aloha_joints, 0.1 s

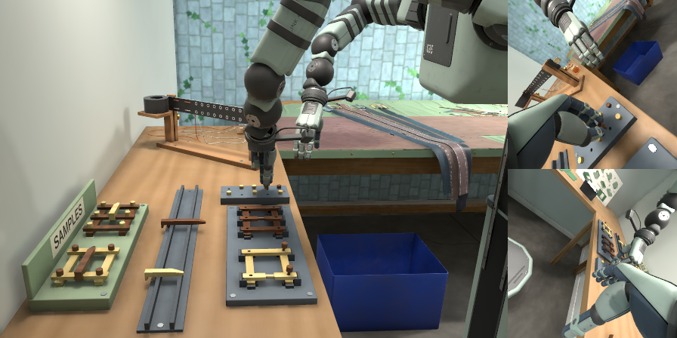R joints 104 77 46 131 31 2 -115, 328 -208 68, -1 0 -100, 36 93 -1, 81, tips 13 -10 103, 18 89 104, 3 90 105, -11 90 102. L joints 113 -22 -1 91 -43 -1 -57, 438 -48 50, -1 -1 -100, -6 100 0, 0, tips 12 -32 104, 21 -47 106, 5 -42 103, -9 -35 49. Torso joints 818. Base. Camera 440 859 399, 3 -94 -34, -100 -3 1
[1.971, -0.389, -0.018, 1.596, -0.750, -0.011, -0.989, 0.00, 0.012, -0.032, 0.104, 0.021, -0.047, 0.106, 0.005, -0.042, 0.103, -0.009, -0.035, 0.049, 1.824, 1.337, 0.804, 2.292, 0.533, 0.033, -2.007, 1.00, 0.013, -0.010, 0.103, 0.018, 0.089, 0.104, 0.003, 0.090, 0.105, -0.011, 0.090, 0.102, 0.818, 0.000, 0.000, 0.000]

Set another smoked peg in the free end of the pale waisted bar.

[2.022, -0.359, -0.036, 1.648, -0.785, -0.032, -1.016, 0.00, 0.015, -0.039, 0.102, 0.019, -0.041, 0.104, 0.005, -0.043, 0.103, -0.008, -0.034, 0.049, 1.823, 1.334, 0.804, 2.291, 0.532, 0.033, -2.005, 1.00, 0.013, -0.010, 0.103, 0.018, 0.089, 0.104, 0.003, 0.090, 0.105, -0.011, 0.090, 0.102, 0.818, 0.000, 0.000, 0.000]
